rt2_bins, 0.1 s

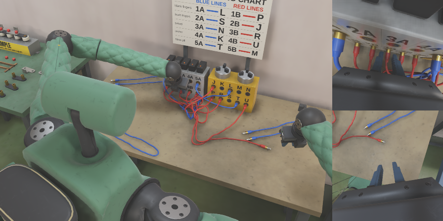R 679 -328 179, 32 27 -91, 64 -76 0, 27. L 832 284 62, 49 12 -87, 25 -97 0, 24. Base. Camera -256 -527 1076, 58 49 -65, 62 -78 -3

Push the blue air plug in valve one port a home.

0 128 128 128 128 128 128 192 119 126 144 128 128 128 199 128 128 128
